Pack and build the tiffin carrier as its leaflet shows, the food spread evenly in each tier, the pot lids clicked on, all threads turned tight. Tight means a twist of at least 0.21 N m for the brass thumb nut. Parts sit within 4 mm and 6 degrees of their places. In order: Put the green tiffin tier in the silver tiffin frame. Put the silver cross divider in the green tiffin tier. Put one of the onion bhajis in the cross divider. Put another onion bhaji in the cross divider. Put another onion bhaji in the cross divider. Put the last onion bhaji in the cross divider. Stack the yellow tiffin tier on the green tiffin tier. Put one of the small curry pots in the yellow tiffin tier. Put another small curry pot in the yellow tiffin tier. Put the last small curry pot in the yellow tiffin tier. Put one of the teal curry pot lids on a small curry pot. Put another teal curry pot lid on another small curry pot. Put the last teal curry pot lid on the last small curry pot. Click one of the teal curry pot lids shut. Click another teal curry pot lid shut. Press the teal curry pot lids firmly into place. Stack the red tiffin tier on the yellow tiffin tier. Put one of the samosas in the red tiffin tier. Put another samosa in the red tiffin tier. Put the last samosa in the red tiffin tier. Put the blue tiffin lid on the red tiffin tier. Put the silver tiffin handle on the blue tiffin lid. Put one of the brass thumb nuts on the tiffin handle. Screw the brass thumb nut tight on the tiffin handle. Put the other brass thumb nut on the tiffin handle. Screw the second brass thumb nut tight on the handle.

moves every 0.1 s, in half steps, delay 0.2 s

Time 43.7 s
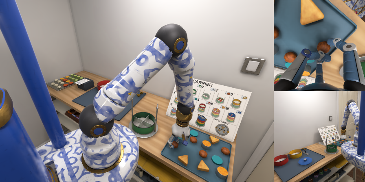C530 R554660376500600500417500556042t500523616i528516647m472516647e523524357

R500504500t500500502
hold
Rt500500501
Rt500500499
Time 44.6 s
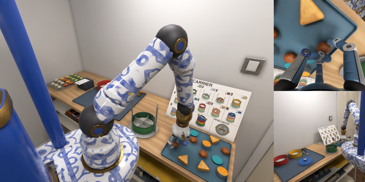C530 R554660376500600500417500556041t500523615i527515647m473516647e524524357

Ri494498499m506498499
Rt500500499i492499498m507499499
Ri490499498m508499499
Ri490500497m509500498
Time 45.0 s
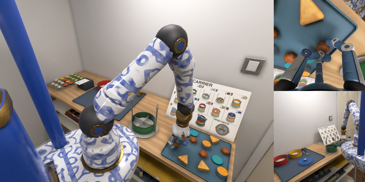C530 R554660376500600500417500556037t500523616i525513647m475513647e524524357

Rt500500501i490501497m510500497
hold
hold
hold
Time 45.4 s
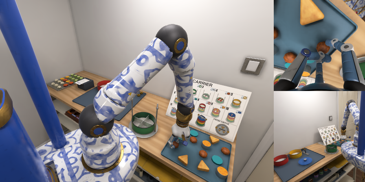C530 R554660376500600500417500556036t500523615i524513647m475514647e524524357

hold
R498470501
R497438503
R493408504500498500500
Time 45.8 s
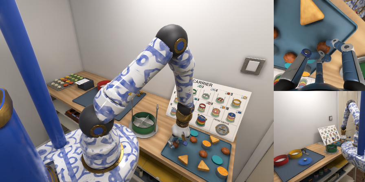C530 R554660376500600500417500556037t500523616i524514647m476514647e522522357

R490396509500494500500e429440477
R483388513500492500500
R476388519501490502500
R471390523499486502500
